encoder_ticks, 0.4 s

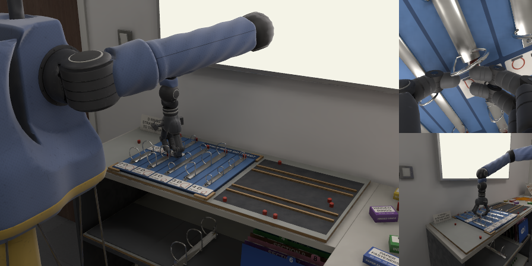R joints 98 22 -116 112 -66 -4 116, 667 -31 815, 6 -1 -100, 48 88 2, 13, tips 0 -19 159, 15 14 154, -15 17 160. Torso joints 683. Base. Camera -735 -1113 1599, 77 52 -36, 56 -83 -1
3168,2297,724,3317,1298,1998,3371,13,0,-19,159,15,14,154,-15,17,160,683,0,0,2048

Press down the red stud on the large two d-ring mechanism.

3168,2291,719,3318,1288,1993,3376,27,0,-23,159,15,32,169,-15,21,160,682,0,0,2048
